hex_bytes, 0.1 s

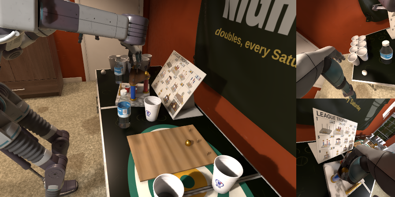R -70 445 1154, 2 100 0, 72 -1 -70, 18, tips 20 38 153, 34 77 154, 8 77 155. L -418 340 1365, 1 100 2, -69 3 -72, 119, tips 21 14 152, 30 -130 154, 6 -130 154. Base. Camera 624, 2 52 86, 100 -5 0

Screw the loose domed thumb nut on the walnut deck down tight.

7F77F67FC81380F780D7A800800800800800800800812804800800800800800800000800800800800800800800800800800800800
